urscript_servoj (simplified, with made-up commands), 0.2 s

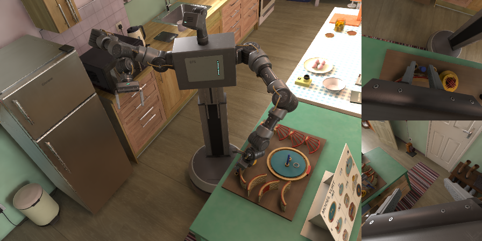R joints 5 119 23 143 -52 -4 -46, 445 -386 539, 76 14 -64, 35 -91 22, 110. L joints 83 25 -123 78 -39 27 -151, 514 147 92, -24 -42 -88, -87 49 0, 32. Torso joints 899. Base. Camera 1461 110 1437, -69 -17 -70, -9 98 -15
right: servoj([0.0948, 2.0696, 0.4023, 2.5024, -0.9084, -0.0666, -0.8063])
right: rq_move(0)
left: servoj([1.4479, 0.4371, -2.1527, 1.3636, -0.6800, 0.4677, -2.6359])
left: rq_move(181)
set_torso([0.899])
set_base([0.000, 0.000, 0.0000])

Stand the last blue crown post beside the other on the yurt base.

left: servoj([1.4383, 0.4321, -2.1530, 1.3588, -0.6745, 0.4620, -2.6361])
set_base([0.000, 0.000, -0.0003])
